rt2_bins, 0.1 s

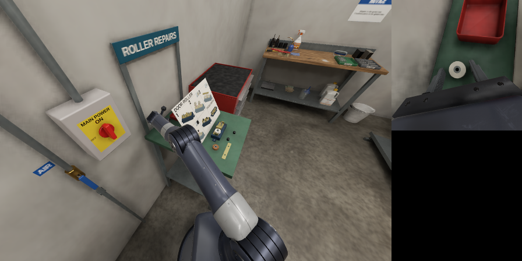R 693 460 18, 63 4 -77, 8 -100 2, 60. Base. Camera 22 164 669, 69 7 -72, 11 -99 0

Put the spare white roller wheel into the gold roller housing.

0 128 128 128 128 126 128 208 128 128 128
